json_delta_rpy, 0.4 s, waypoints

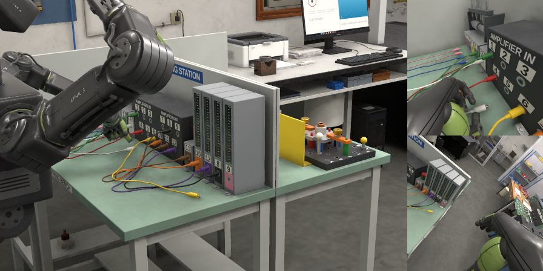R 301 -166 441, 0 0 -100, 100 0 0, 96, tips 15 -12 123, 21 106 124, 4 106 125, -13 107 122, -28 104 102. L 559 488 44, 49 -4 -87, -5 -100 2, 6, tips 16 -32 106, 18 -63 108, 7 -44 68, -10 -41 60, -22 -40 55. Base. Camera -258 -1347 710, 50 81 -31, 85 -53 -3

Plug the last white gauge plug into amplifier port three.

{"right": {"position": {"x": 0.9, "y": 0.4, "z": -0.2}, "rotation": {"roll": 0.0, "pitch": 0.1, "yaw": 0.0}}, "left": {"position": {"x": -21.8, "y": 17.2, "z": -12.6}, "rotation": {"roll": 2.0, "pitch": 0.0, "yaw": -1.0}, "grip": 0.07, "thumb": {"thumb_x": 1.0, "thumb_y": 1.0, "thumb_z": 0.0}, "index": {"index_x": 0.0, "index_y": -0.1, "index_z": -0.1}, "middle": {"middle_x": 0.0, "middle_y": -0.1, "middle_z": 5.8}, "ring": {"ring_x": 0.0, "ring_y": -0.1, "ring_z": 5.1}, "little": {"little_x": 0.0, "little_y": 0.0, "little_z": 3.0}}, "base": {"forward": 0.1, "left": 0.0, "turn_left": 0.0}}
